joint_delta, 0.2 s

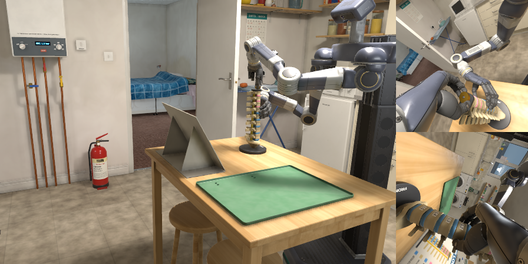R joints 86 30 -65 99 103 -97 -147, 419 -205 935, 73 58 -37, -62 78 0, 41, tips 15 18 124, 21 74 125, 4 75 125, -13 73 122, -28 72 109. L joints -16 88 -52 52 91 -91 -42, 428 -201 1092, -1 0 -100, 36 93 0, 18, tips 19 -31 124, 24 -64 125, 5 -63 124, -10 -41 57, -21 -41 51. Torso joints 552. Base. Camera 822 1497 1275, -5 -97 -25, -100 5 1

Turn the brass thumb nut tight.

R498501501498503500500486t501529492i500485497m500492498r500496499l500498500 L427539513327541392247485t496476491i498514496m500509496r500499499l500500500 B500500500
